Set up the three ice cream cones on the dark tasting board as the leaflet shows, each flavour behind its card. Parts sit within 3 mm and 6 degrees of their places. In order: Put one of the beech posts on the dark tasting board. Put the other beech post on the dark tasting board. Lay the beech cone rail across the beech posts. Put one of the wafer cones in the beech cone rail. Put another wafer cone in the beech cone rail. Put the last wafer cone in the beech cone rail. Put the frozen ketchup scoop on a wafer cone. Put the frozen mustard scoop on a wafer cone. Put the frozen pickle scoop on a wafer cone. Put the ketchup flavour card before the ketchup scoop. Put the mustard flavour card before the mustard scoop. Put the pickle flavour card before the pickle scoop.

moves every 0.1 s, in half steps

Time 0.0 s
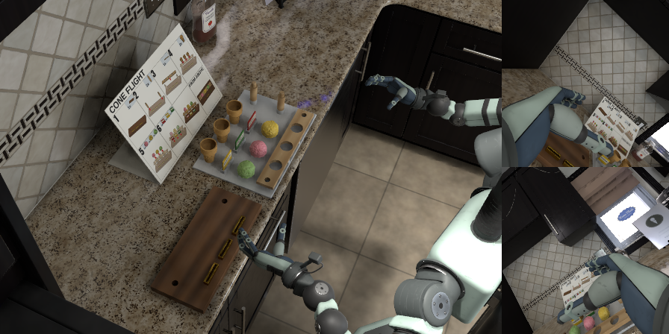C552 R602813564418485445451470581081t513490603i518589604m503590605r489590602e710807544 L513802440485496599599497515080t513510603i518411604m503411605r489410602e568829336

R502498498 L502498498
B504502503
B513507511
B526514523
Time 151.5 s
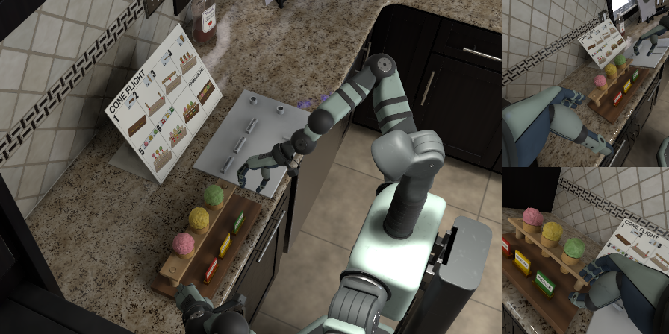C552 R508840501475590463405485527032t512517604i518562605m503562605r489562602e594781554 L481812400530591529570500429080t513510603i518411604m503410605r489410602e526796331

R527468542t500498500i500502500m500502500r500502500
R527466540t500495501i500505500m500504500r500505500
R527468540t500498501i500502500m500502500r500502500
R524474534t500495500i500505500m500504500r500504500
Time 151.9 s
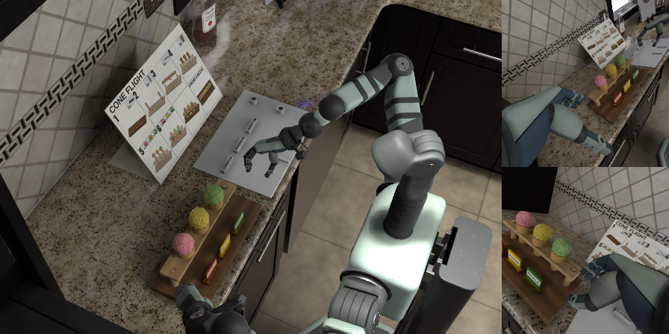C552 R513834510475590463405485527041t512513605i518566605m503566605r489567602e606783557 L481812400530591529570500429080t513510603i518411604m503410605r489410602e526796331

R517480525t500496500i500504500m500504500r500504500
R508490513
R503496505
hold
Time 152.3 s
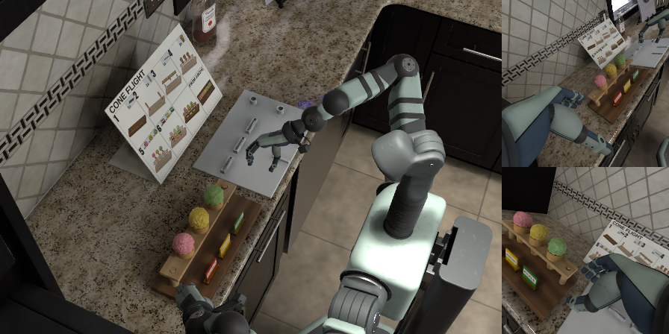C552 R515832512475590463405485527048t512509605i518570605m503570605r489570602e610784557 L481812400530591529570500429080t513510603i518411604m503410605r489410602e526796331

hold
hold
hold
hold
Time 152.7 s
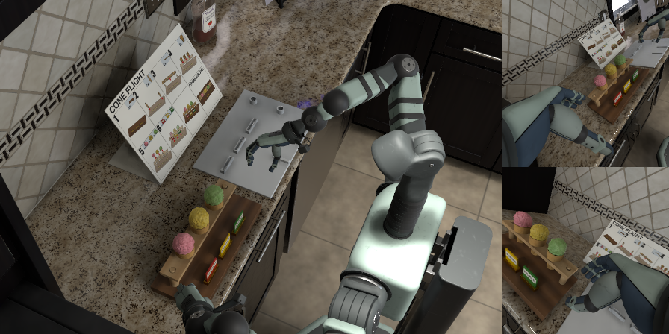C552 R515832512475590463405485527048t512509605i518570605m503570605r489570602e610784557 L481812400530591529570500429080t513510603i518411604m503410605r489410602e526796331

hold
hold
hold
hold
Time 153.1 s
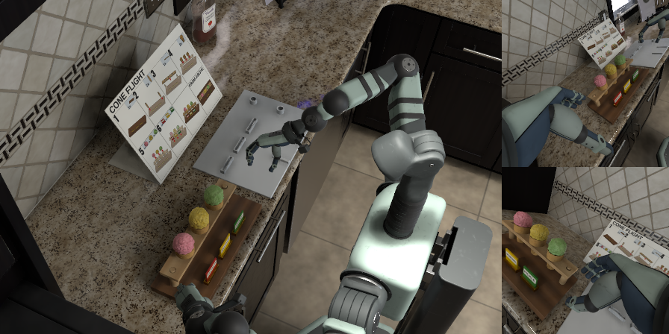C552 R515832512475590463405485527048t512509605i518570605m503570605r489570602e610784557 L481812400530591529570500429080t513510603i518411604m503410605r489410602e526796331

done
